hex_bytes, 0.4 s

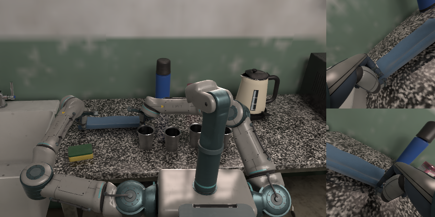R -75 773 1158, -22 97 13, 3 -13 99, 0, tips 16 36 122, 18 50 119, 7 33 73, -8 29 66, -18 30 59. L -333 774 1129, -1 99 13, 10 13 -99, 0, tips 17 -37 121, 17 -52 120, 7 -33 73, -8 -29 66, -17 -31 58. Camera 804, 2 51 86, 100 -3 0

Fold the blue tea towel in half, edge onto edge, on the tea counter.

7F37967E983D7FB80DD147FC7088197DC94D84080082989C7FC81185E7FB80C8508018687F07C4804805D037FA8ED8207DE6D18328007D789B8007FF87C7EE7F3857
